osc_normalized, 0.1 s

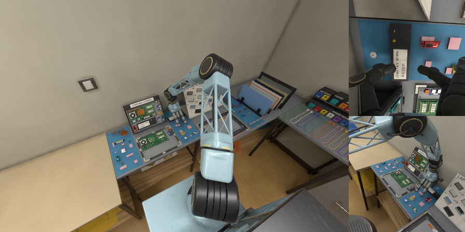R 762 -212 49, -3 -13 -99, -100 -3 3, 52, tips 0 -38 160, 30 125 157, 0 36 163, -30 125 157. Base. Camera 12 167 934, 62 -30 -72, -44 -90 0

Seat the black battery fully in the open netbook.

[0.027, -0.036, -0.019, -0.007, -0.002, 0.000, 0.33, 0.000, 0.000, 0.000, 0.000, 0.000, 0.000, 0.000, 0.000, 0.000, 0.000, 0.000, 0.000, 0.000, 0.000, 0.000]
